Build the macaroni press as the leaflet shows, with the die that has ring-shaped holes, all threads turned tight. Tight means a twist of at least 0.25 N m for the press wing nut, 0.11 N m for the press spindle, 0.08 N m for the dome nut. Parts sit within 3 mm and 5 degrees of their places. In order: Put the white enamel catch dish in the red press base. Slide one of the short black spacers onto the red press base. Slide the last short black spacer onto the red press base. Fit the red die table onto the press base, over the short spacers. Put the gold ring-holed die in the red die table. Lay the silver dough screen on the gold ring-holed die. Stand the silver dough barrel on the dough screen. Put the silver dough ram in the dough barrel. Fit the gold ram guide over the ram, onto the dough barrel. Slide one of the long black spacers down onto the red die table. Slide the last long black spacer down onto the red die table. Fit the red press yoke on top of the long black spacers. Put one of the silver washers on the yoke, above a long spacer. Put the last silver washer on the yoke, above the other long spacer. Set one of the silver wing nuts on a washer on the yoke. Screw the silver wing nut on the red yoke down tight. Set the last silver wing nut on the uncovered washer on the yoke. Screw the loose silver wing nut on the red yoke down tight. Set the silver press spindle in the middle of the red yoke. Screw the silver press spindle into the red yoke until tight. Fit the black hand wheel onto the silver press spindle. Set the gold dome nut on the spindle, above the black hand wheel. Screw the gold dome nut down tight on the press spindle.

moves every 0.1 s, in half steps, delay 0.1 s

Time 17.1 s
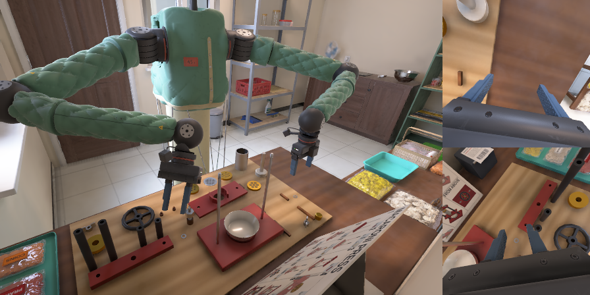C529 R469616362485578439403499523041e351554408 L588631438503600502582496558090e658553537

R444518499491504500500
R469510500
R489502501498500501497
R499498503
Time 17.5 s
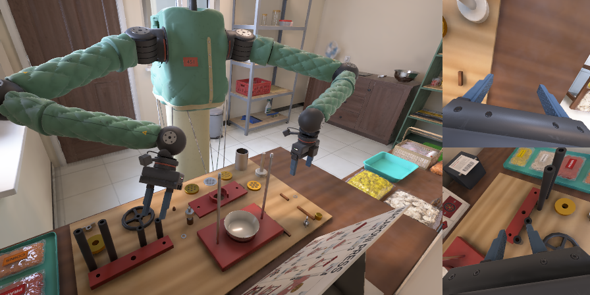C529 R459620361484574435403501525041e345554411 L588631438503600502581496558090e659553537

hold
hold
hold
hold
hold
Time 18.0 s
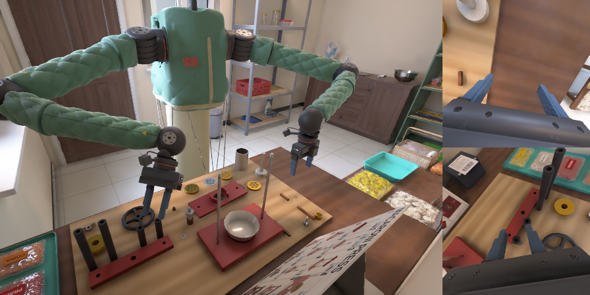C529 R459620361483574435403500525038e345554411 L588631437503600502582496558090e658553537

hold
R501498502
hold
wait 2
R504514505
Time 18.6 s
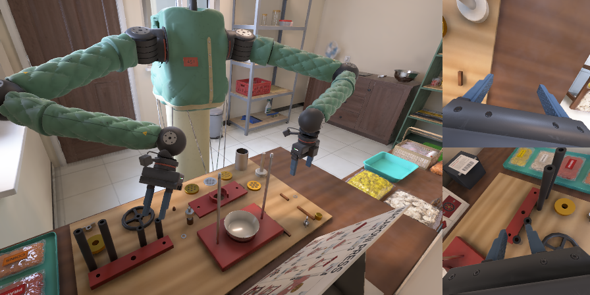C529 R459620361483574435403500525038e345554411 L588631437503600502582496558090e658553537

R508530507
R507544505e523522493
R501546502e518520496
R499540503e516518497
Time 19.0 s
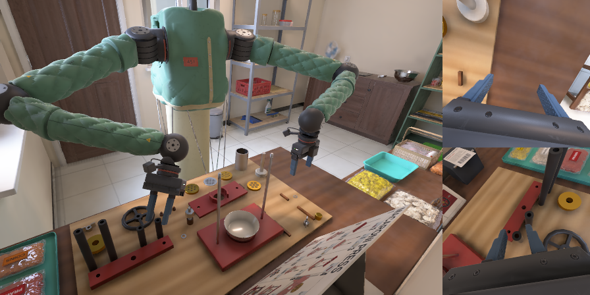C529 R461629362483574435403500525038e348558411 L588631437503600502582496558090e658553537

R499528503
R499512503
hold
hold
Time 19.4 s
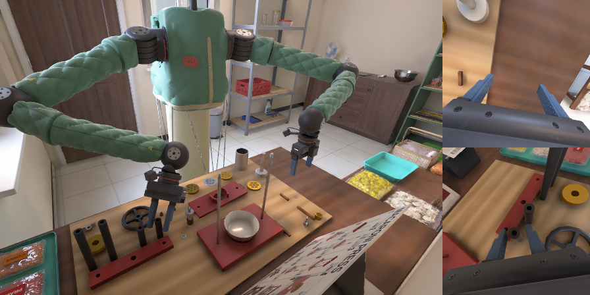C529 R461633362483574435403500525038e348560411 L588631438503600502582496558090e658553537

R500496500500500500462
hold
R498498501
hold
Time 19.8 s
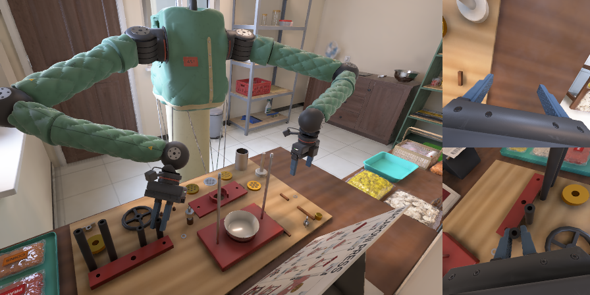C529 R461633362483574435403500525018e348560411 L588631437503600502582496558090e658553537

hold
hold
R498474501
R499448503
R508426507500496500500e500472491
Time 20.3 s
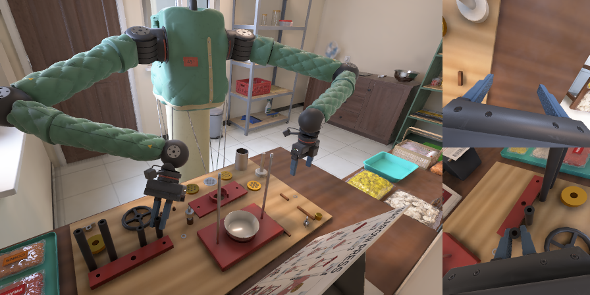C529 R461628362483574435403500525018e347558411 L588631437503600502582496558090e658553537

R520416515500490500500e505470488
R536410525500480500500e507468488
R547406533500472500500e509466487
R554406538500468500500e513464485
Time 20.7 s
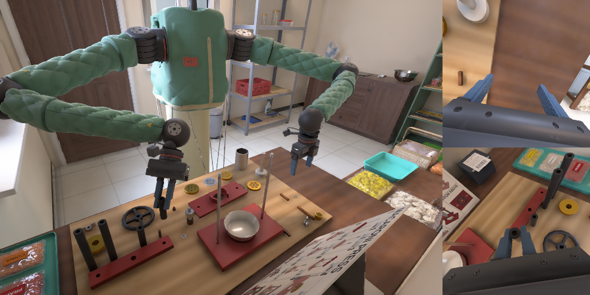C529 R468610366492574434401500512018e347550409 L588631438503600502582496558090e658553537

R556408537500468500500e514466484
R556408537500466500500e517466485
R557408539500466500500e519466484
R557408539499468498500e521464483
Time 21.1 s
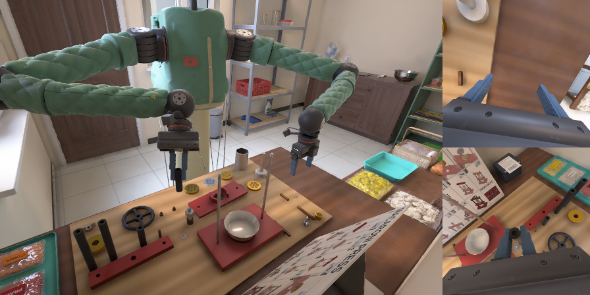C529 R480591374508574433401500488018e349543407 L588631437503600502582496558090e658553537

R557408539499468498500e521466483
R554410538500468500500e525466483
R560410536500466500500e529462482
R572418529502464499500e540466478
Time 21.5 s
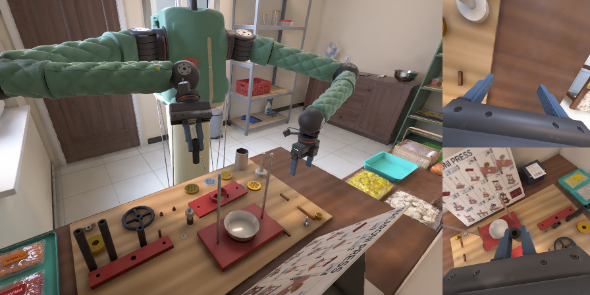C529 R492573382523574437406500465018e354534403 L588631438503600502582496558090e658553537

R584430521502462499500e552472475
R596450509500462500500e564482471
R604466498499464498500e570492470
R608480490499466498500e575498470
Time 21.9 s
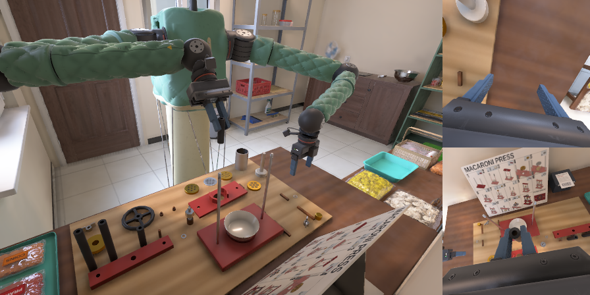C529 R512562383539575446419500441018e366529397 L588631437503600502582496558090e658553537

R606492484499466498500e576506474 Le497500490
R607496481499466498500e582508476
R598498481499470498500e574510479
R572514487499476498500e556520486
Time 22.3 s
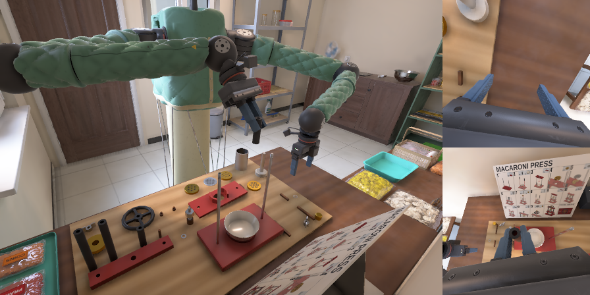C529 R535561380551574457435500424018e381529392 L588631438503600502582496558090e658552537

R543524492500484500500e536520491
R513518496500492500500
R502506499
hold
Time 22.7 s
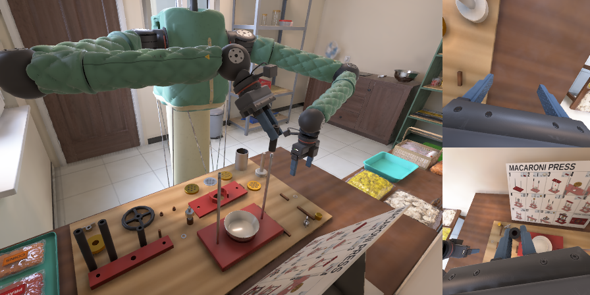C529 R541565378554574461442500419018e385531392 L588631437503600502582496558090e659553537

R497498504
hold
hold
R496498500
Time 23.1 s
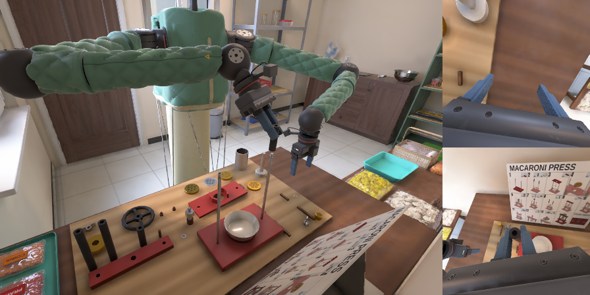C529 R541565378554574461442500419018e386531391 L588631438503600502582496558090e659553537

hold
R495498503
hold
hold
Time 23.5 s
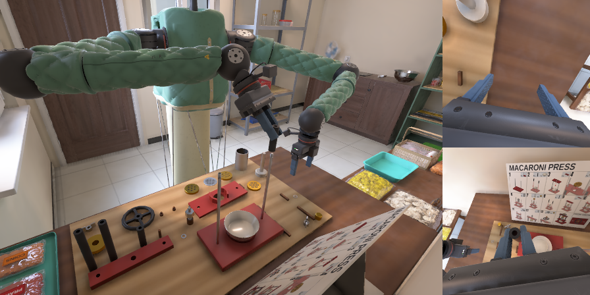C529 R541565378554574461442500419018e385531392 L588631438503600502582496558090e659553537

hold
R498508501
R501516502
R501520502499500498500
R498518501
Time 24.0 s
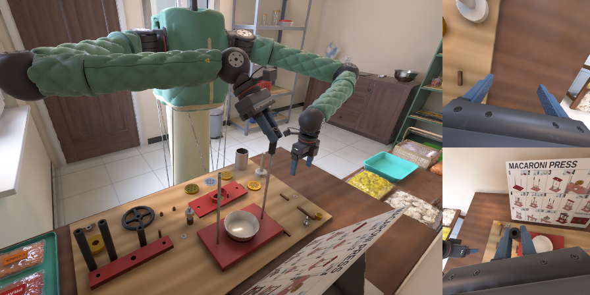C529 R541568378554574461442500419018e386533392 L588631438503600502582496558090e659553537

R496516502
R496512502
R496508502
hold
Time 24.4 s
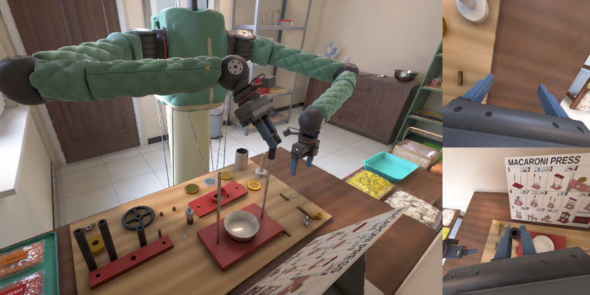C529 R541571378555574461442500419018e385535392 L588631438503600502582496558090e659553537

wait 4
R496496502
hold
hold
R496520502
R496548502e505530502
R496574502e508538503
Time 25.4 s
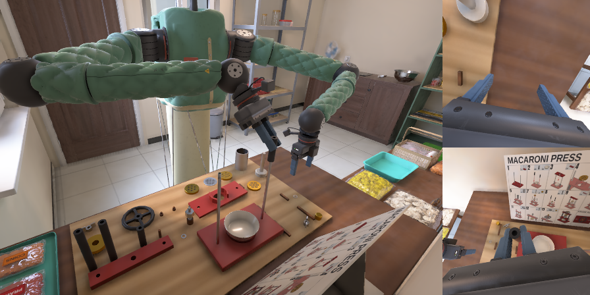C529 R541576378555574461441500419018e385538392 L588631438503600502582496558090e659552537

R496584502
R496590502
R497590504
R497590504e508552507
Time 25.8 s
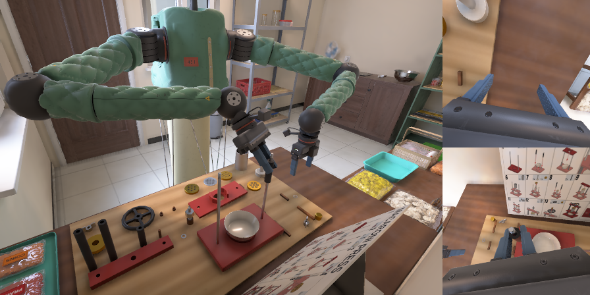C529 R541595378554574461442500419018e385548393 L588631438503600502582496558090e659552537

R496592502e511550508
R496590502e509552509
R496590502e512552510
R496584502
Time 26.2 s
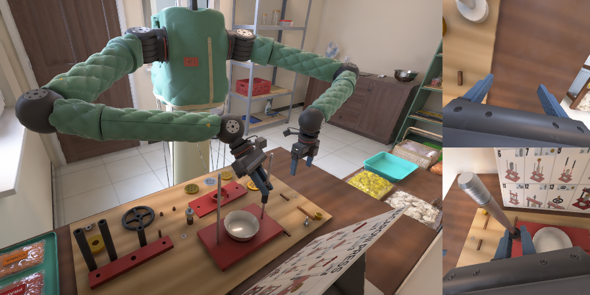C529 R541615378554574461442500419018e386558395 L588631438503600502582496558090e659552537

R496574502
R496554502
R496532502
R497514504
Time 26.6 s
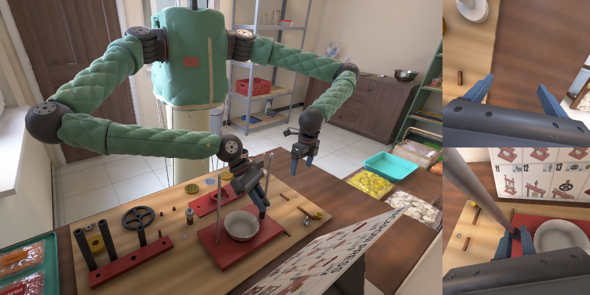C529 R541628378555574461442500419018e386566398 L588631438503600502582496558090e659552537

hold
hold
R496500502500500500511
hold
hold
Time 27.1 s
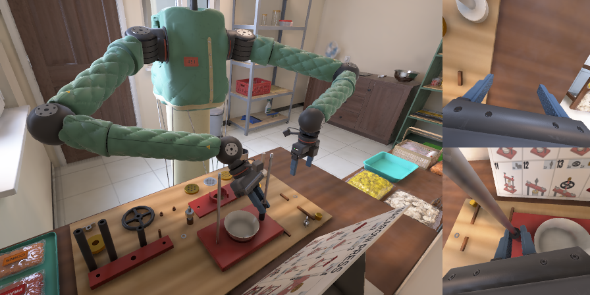C529 R541629378554574461442500419029e386567398 L588631438503600502582496558090e659552537

hold
hold
hold
R486478511e498486496
R472458520500502500500
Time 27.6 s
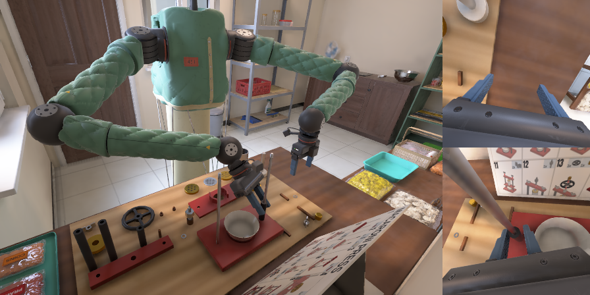C529 R540628379554574461441500419029e386565398 L588631438503600502582496558090e659552537

R466440521500508500500
R468436516502516499500
R469446504500526500500
R463462492500534500503e502498499
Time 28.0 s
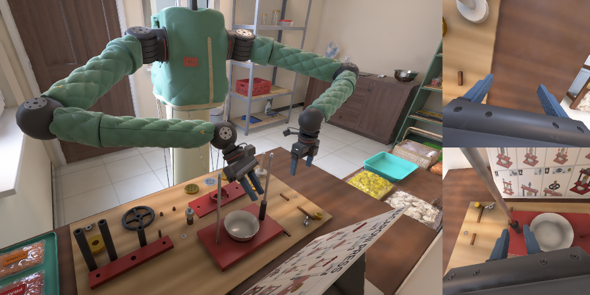C529 R534616382550574455433500426029e381562398 L588631438503600502582496558090e659552537

R452482483500538500500e495504503
R439492476500540500500e486510507
R433498477500540500500e482512509
R432498480500538500500e484510508
